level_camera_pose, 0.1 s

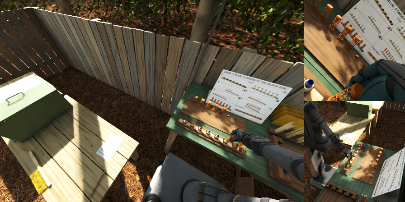R 492 616 219, 2 100 3, 52 -3 85, 17, tips 12 23 104, 20 53 106, 5 53 106. Base. Camera 725, 0 77 64, 100 0 0
R623654305502600503552497585017t500500500i500500500m500500500 B500500500

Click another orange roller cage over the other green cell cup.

R623656305502600503552497585002t502521493i498489497m500489496
